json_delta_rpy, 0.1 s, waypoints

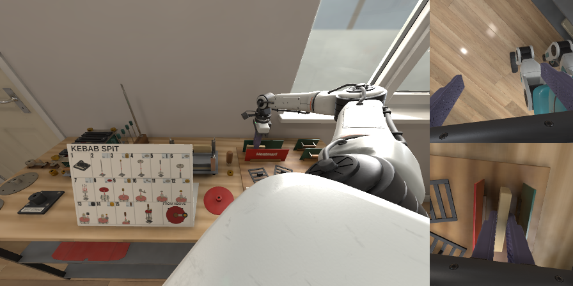R 315 -669 70, 0 0 -100, 57 -82 0, 15. L 248 279 365, 0 0 -100, 0 -100 0, 128. Base. Head -52 38. Camera 123 -69 560, 49 -62 -61, -79 -61 0

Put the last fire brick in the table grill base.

{"right": {"position": {"x": 0.1, "y": -0.3, "z": 44.1}, "rotation": {"roll": 0.3, "pitch": 0.2, "yaw": 0.0}, "grip": 0.00}, "left": {"position": {"x": -0.3, "y": 0.5, "z": -0.6}}}
